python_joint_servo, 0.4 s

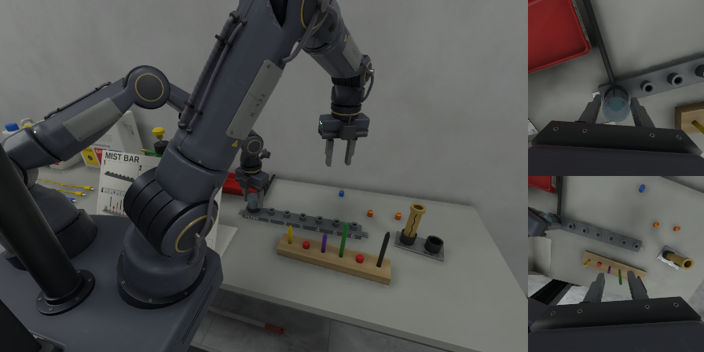R joints 23 21 -1 88 -20 64 -39, 441 -438 280, 0 0 -100, 36 -93 0, 41. L joints -40 82 -3 58 -16 53 28, 484 -174 63, 0 0 -100, -37 -93 0, 53. Torso joints 568. Base. Camera -203 -443 613, 81 27 -52, 30 -95 -3
right.servo_j([0.409, 0.360, -0.022, 1.530, -0.342, 1.125, -0.673])
right.gripper.move(0.041)
left.servo_j([-0.690, 1.436, -0.060, 1.018, -0.272, 0.926, 0.484])
left.gripper.move(0.053)
torso.move(0.568)
base.move(0.000, 0.000, 0.000)

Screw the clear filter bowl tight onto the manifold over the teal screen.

left.servo_j([-0.770, 1.446, -0.225, 1.021, -0.050, 0.907, 1.245])
